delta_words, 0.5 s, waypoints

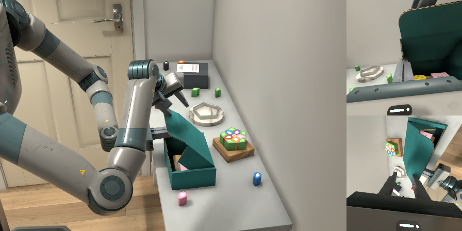R 10 761 1161, 36 77 52, -87 49 -13, 51. L 36 891 1218, 99 -4 17, 16 -2 -99, 2. Base. Camera 1777, 0 56 83, 100 0 0

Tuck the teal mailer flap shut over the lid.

R right 1 down 51 away 1 tipnear 1 tipleft 6 open 9 L right 1 away 1 tipleft 1 close 2 B500500500
